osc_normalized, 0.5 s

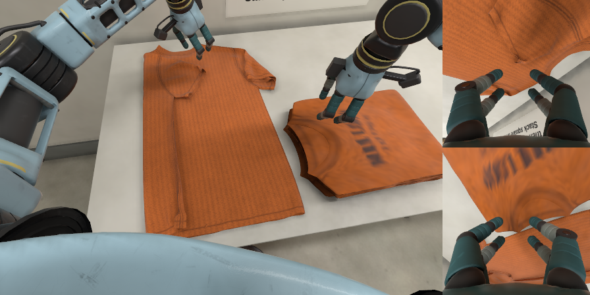R 470 -168 942, 13 1 -99, -99 7 -13, 40, tips 19 -28 131, 19 28 131, -19 28 131, -19 -28 131. L 638 193 931, 31 -7 -95, 56 82 12, 42, tips 18 29 131, 19 -29 131, -19 -29 131, -19 29 131. Base. Head 12 60. Camera 119 13 1295, 48 10 -87, 20 -98 0

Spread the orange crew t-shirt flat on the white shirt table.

[-0.315, 0.034, -0.141, 0.052, 0.062, -0.459, 0.29, 0.000, 0.000, 0.000, 0.000, 0.000, 0.000, 0.000, 0.000, 0.000, 0.000, 0.000, 0.000, 0.114, -0.271, -0.129, -0.157, -0.055, 0.304, 0.24, 0.000, 0.000, 0.000, 0.000, 0.000, 0.000, 0.000, 0.000, 0.000, 0.000, 0.000, 0.000, 0.000, 0.000, 0.000, 0.000, 0.000]
